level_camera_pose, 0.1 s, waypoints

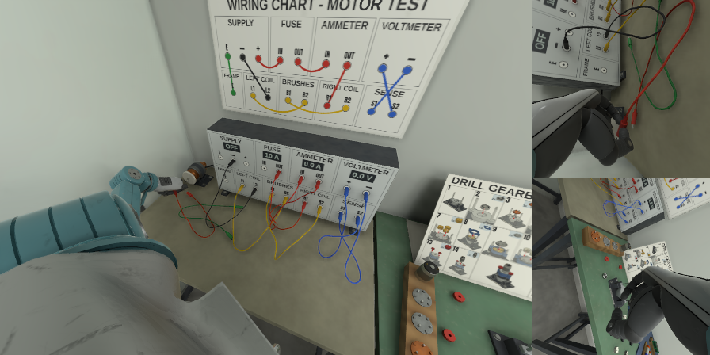R 501 470 -115, 39 92 3, -6 0 100, 11, tips 18 28 106, 17 66 108, 6 43 74. L -368 570 584, -25 85 47, -88 0 -47, 2, tips 18 -34 106, 19 -57 108, 6 -44 64. Base. Head 46 40. Camera 633, 0 65 76, 100 0 0
R625618221539592503494500600011t500500500i500500500m500500500 L408642396475585547412500453002t500500500i500500500m500500500 B500500500 E500500

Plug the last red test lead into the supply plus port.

R625618221539592503493500600011i500500499 L410635388478585548409500458000t500494497i501505497m500500499 B500501500 E497503
